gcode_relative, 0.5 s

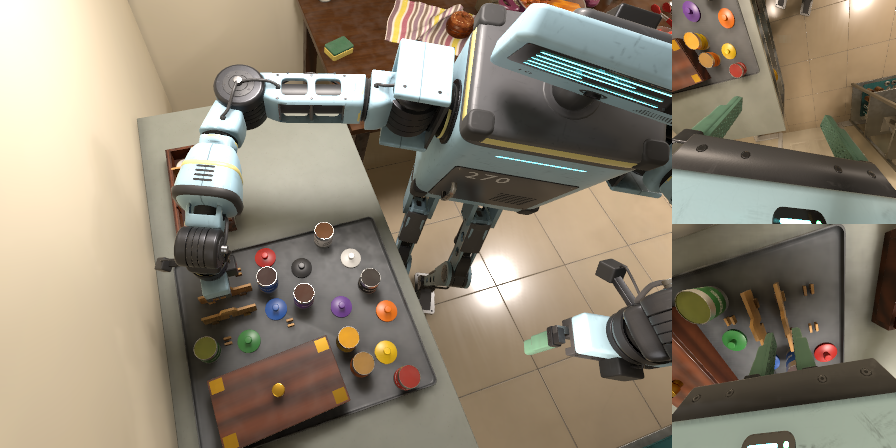R 394 -581 95, 0 0 -100, -90 -43 0, 24. L 480 21 357, 0 -1 -100, 0 100 -1, 110. Base. Camera 633 -360 946, -45 0 -89, -15 99 8

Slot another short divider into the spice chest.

T1 G91 G1 X-0.2 Y-2.1 Z-31.8 A-0.4 B0.3 C0.8 S23.6
